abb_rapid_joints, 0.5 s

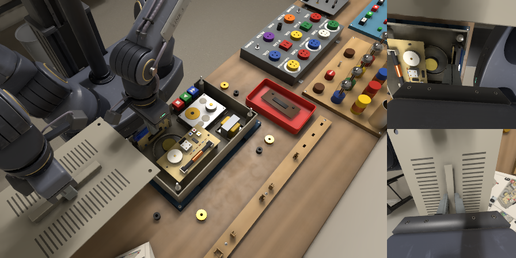R joints 5 -3 3 107 -21 76 -87, 346 -303 149, 0 0 -100, 100 -1 0, 15. L joints -22 40 38 105 -38 67 -11, 313 -67 55, 0 0 -100, -100 1 0, 1. Torso joints 404. Base. Camera 664 -270 639, -39 39 -84, 74 67 -3
T_ROB_R: MoveAbsJ [4.9,-3.0,2.5,107.1,-20.6,76.0,-87.0], vmax, fine, tool0;
T_ROB_R: g_MoveTo 15.4;
T_ROB_L: MoveAbsJ [-21.9,39.8,38.3,105.0,-37.7,66.5,-10.7], vmax, fine, tool0;
T_ROB_L: g_MoveTo 0.8;
Set_torso [404.1];
Set_base [0.0,0.0,0.0];

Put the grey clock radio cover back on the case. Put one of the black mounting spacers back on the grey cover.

T_ROB_R: MoveAbsJ [4.5,-3.0,3.0,107.2,-20.6,76.0,-86.1], vmax, fine, tool0;
T_ROB_R: g_MoveTo 0.0;
T_ROB_L: MoveAbsJ [-21.8,38.0,39.3,103.4,-35.9,69.4,-12.1], vmax, fine, tool0;
T_ROB_L: g_MoveTo 10.8;
